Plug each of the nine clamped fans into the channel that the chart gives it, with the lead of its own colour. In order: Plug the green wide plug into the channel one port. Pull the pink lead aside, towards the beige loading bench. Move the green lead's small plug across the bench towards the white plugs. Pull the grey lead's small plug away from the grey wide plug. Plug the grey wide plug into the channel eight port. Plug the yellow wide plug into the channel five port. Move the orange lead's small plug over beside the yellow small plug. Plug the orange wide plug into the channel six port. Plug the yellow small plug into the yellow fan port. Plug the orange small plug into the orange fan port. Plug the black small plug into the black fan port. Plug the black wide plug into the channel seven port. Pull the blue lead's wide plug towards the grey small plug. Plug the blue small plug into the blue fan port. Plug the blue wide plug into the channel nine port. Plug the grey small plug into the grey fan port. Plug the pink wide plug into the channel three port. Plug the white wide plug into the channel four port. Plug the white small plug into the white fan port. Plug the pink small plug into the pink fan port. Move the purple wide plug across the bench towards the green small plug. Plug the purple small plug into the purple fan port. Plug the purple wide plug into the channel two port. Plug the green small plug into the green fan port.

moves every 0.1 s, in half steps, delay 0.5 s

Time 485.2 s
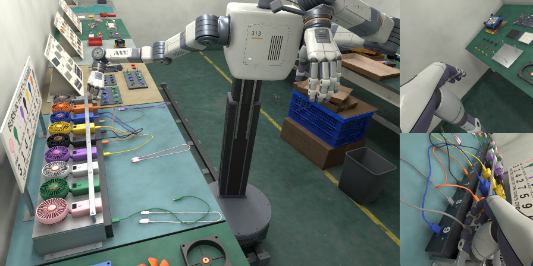C533 R383674587468594484531495405001t518535606i520558608m507545563r490543556l478541551e465618606 L573574421500600500496500600096t515512623i521394624m504394625r487393622l472396602e644554476

R498502499
R499502502
hold
hold
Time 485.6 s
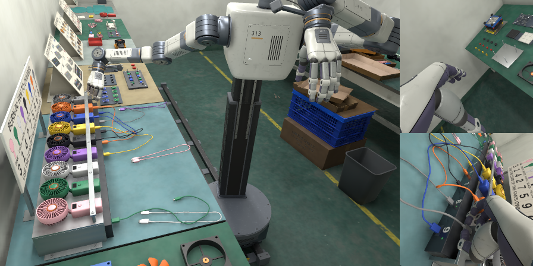C533 R382674587468593484531495405001t518535606i520558608m507545563r490543556l478541551e465618606 L573574421500600500496500600096t515512623i521394624m504394625r487393622l472396602e644554476

hold
R499502502497500497500
R499502502495500498500
R498502504493500497500t502513493i501487492
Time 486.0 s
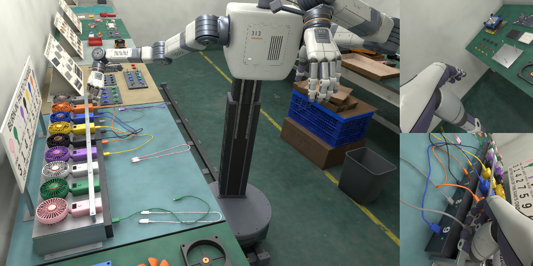C533 R382674587468593484531495405001t518535606i520558608m507545563r490543556l478541551e465618606 L573574421500600500496500600096t515512623i521394624m504394625r487393622l472396602e644554476

R498502504493500497500t502511494i501489493
Rt502510495l500501500
R498500499t502508496i496492494
R494498498t502507497i500492495
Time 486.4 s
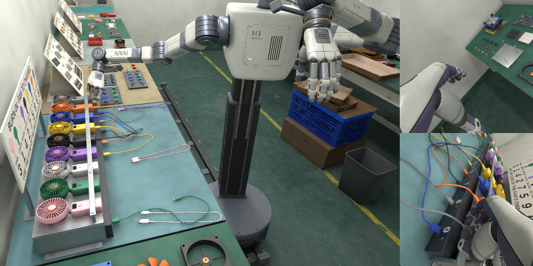C533 R383674587468593484531494405001t518535606i519558608m507545563r490543556l478541551e465618606 L573574421500600500496500600096t515512623i521394624m504394625r487393622l472396602e644554476

Rt502509496i502491494
R492500499t501510495i502489494
Rt501512494i502488493
Rt501513493i503486492
